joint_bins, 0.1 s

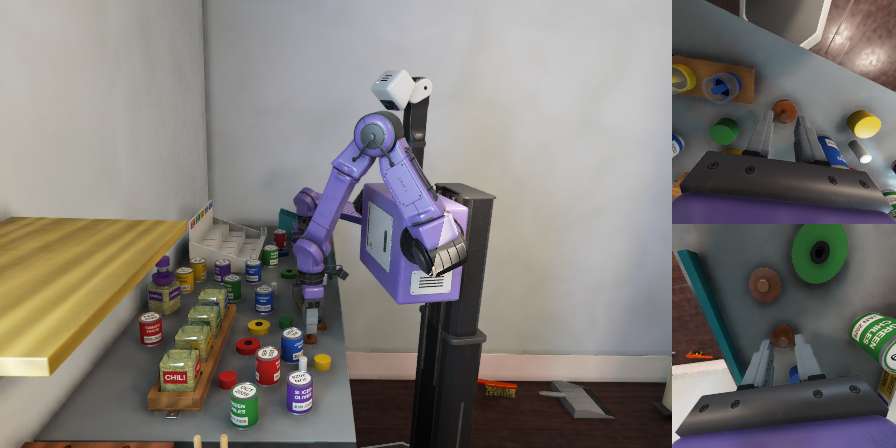R joints 124 139 63 134 21 133 -131, 234 -493 45, 0 0 -100, 99 -17 0, 31. L joints 157 -12 34 130 -2 -28 51, 323 59 45, 0 0 -100, 0 100 0, 32. Torso joints 724. Base. Camera 548 1180 627, -24 -94 -26, -97 24 4

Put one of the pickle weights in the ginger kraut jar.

128 129 126 128 127 126 129 85 126 126 127 128 127 131 127 86 128 128 128 128
